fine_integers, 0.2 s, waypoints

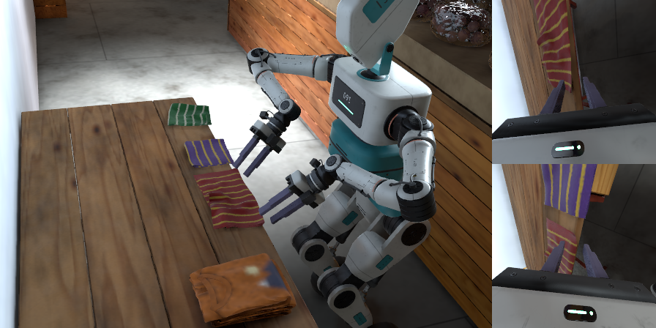R 451 -99 818, 69 20 -69, -71 0 -70, 47. L 453 165 818, 69 -21 -69, -71 0 -70, 46. Base. Camera 1015 1431 1864, -30 -79 -53, -95 32 6
45073,-9907,81803,-17673,16272,-5264,4680,45252,16520,81767,-17367,18992,-9410,4598,0,0,0

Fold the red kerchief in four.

46816,-9897,81099,-17596,16248,-5219,4680,46868,16482,81168,-17374,18990,-9393,4598,25,0,-1
